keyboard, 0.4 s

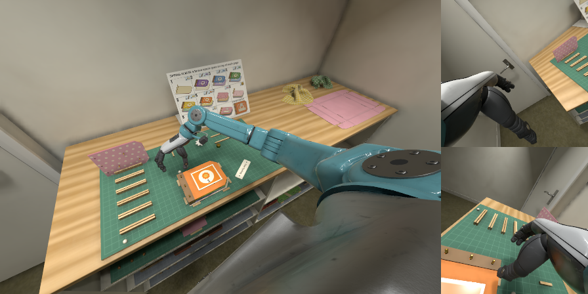R -180 493 354, -6 95 -31, -97 -13 -19, 63, tips 15 4 125, 21 80 126, 4 84 125. L -515 161 -88, 0 100 0, 60 0 -80, 96, tips 15 12 123, 21 -106 124, 4 -106 125. Base. Head -37 47. Camera 571, 0 73 68, 100 0 0

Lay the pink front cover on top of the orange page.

R> a19 r7 w16 k9 e12 j3 x32 thumb 0 15 0 index 0 -12 0 middle 0 -16 0
